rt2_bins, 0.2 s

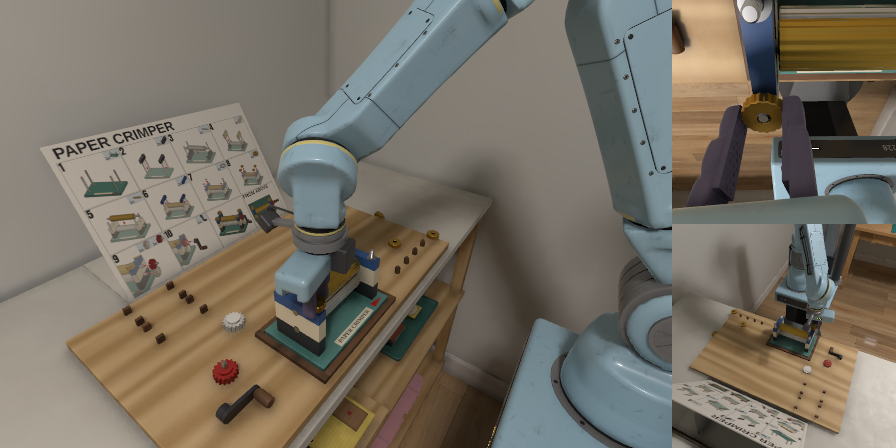R 441 185 934, 0 -1 -100, 21 -98 1, 26. Camera 207 479 1277, 50 -69 -52, -81 -59 2

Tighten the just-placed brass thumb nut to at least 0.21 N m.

0 125 128 128 129 127 61 255
